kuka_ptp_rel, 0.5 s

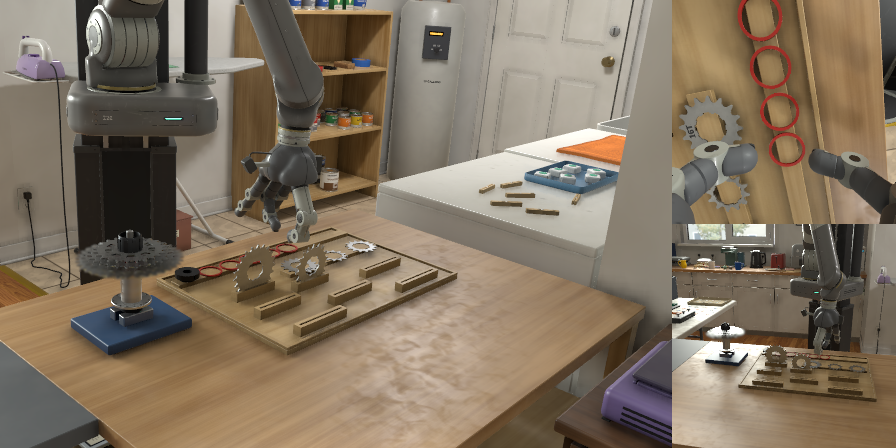R joints -26 35 22 126 -45 32 -129, 366 283 49, 3 -7 -100, -95 -31 -1, 44, tips 0 -36 159, 30 123 158, 0 32 159, -30 119 162. Torso joints 786. Base. Camera 1655 -3 529, -91 27 -32, 26 96 7

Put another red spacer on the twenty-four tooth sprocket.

PTP_REL {A1 -1.15, A2 3.32, A3 -1.71, A4 -0.02, A5 -0.75, A6 -5.35, A7 3.54}
GRIP(45.9)
SET_thumb({thumb_x 0.0, thumb_y -0.4, thumb_z -1.2})
SET_ring({ring_x 0.0, ring_y 0.7, ring_z -1.3})
